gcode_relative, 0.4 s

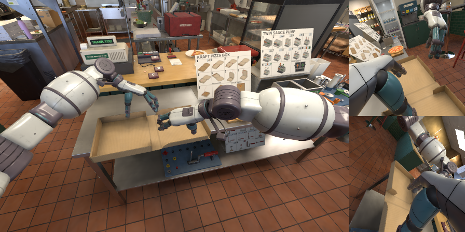R 594 -113 153, 39 6 -92, 26 95 17, 119, tips 22 -14 152, 30 130 154, 6 130 154. L 756 34 141, -29 -9 -95, -2 100 -9, 119, tips 21 14 152, 30 -128 154, 6 -131 154. Base. Head -11 42. Camera 185 -16 612, 72 -15 -67, -20 -98 0

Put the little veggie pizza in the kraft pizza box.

T1 G91 G1 X-29.0 Y8.6 Z-16.1 A-7.1 B-1.2 C12.5 S119.0
T2 G91 G1 X-2.1 Y-101.8 Z-8.3 A3.4 B4.2 C-0.7 S119.0
